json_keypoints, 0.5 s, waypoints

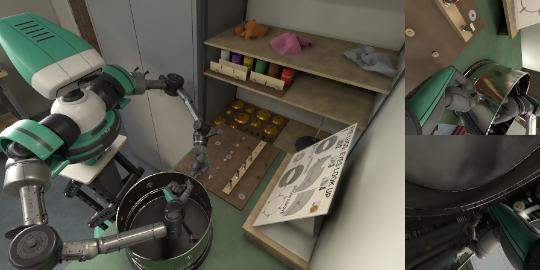R 449 -28 118, 15 99 -1, -75 11 -65, 2, tips 18 34 106, 18 58 108, 7 45 63, -10 42 56, -22 41 51. L 459 14 113, -16 -99 -1, -48 7 87, 0, tips 16 -38 124, 19 -52 126, 6 -45 63, -10 -43 56, -22 -42 51. Base. Camera 664 -485 833, -24 70 -68, 95 32 0
{"right": {"points": [430.4, -146.2, 118.6, 457.3, -28.9, 124.8, 440.6, -26.4, 110.3], "thumb": [18.1, 33.9, 106.0], "index": [18.3, 57.7, 108.0], "middle": [6.7, 44.6, 63.0], "ring": [-9.7, 42.1, 55.8], "little": [-21.8, 41.5, 51.0]}, "left": {"points": [477.4, 132.1, 114.1, 453.8, 14.3, 122.1, 463.4, 12.9, 104.6], "thumb": [16.0, -37.8, 124.3], "index": [18.8, -52.4, 126.0], "middle": [6.3, -44.6, 63.3], "ring": [-9.7, -42.8, 56.0], "little": [-22.0, -41.8, 50.7]}, "base": [0.0, 0.0, 0.000]}

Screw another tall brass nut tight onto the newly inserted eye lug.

{"right": {"points": [431.2, -145.3, 117.3, 458.0, -28.0, 122.1, 441.4, -25.5, 111.3], "thumb": [18.0, 40.8, 103.0], "index": [19.6, 49.7, 103.7], "middle": [6.7, 45.3, 62.2], "ring": [-10.6, 43.6, 55.3], "little": [-21.3, 40.9, 51.7]}, "left": {"points": [478.1, 132.3, 114.1, 453.2, 14.7, 122.3, 465.3, 12.8, 106.5], "thumb": [17.3, -51.2, 119.9], "index": [19.5, -38.3, 120.5], "middle": [6.3, -44.6, 63.2], "ring": [-9.8, -42.9, 55.8], "little": [-21.4, -42.0, 51.4]}, "base": [0.0, 0.1, 0.000]}
